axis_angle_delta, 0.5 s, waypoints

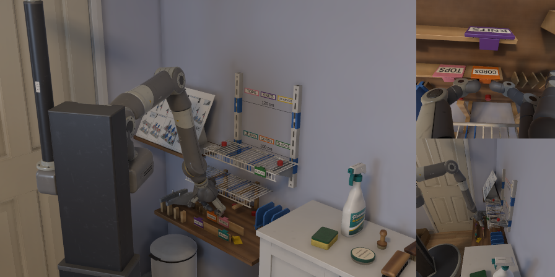R 628 -184 42, 36 -21 -91, 51 86 0, 17, tips 0 -22 158, 30 125 157, 0 18 160, -30 124 157. Base. Camera -1366 -697 1131, 91 25 -34, 26 -97 0

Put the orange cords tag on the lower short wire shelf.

position: -0.2 0.0 3.3; gripper: 0.2; thumb: 0.0 0.2 -0.1; index: 0.0 -1.0 0.8; middle: 0.0 -0.6 -0.3; ring: 0.0 -1.0 0.8
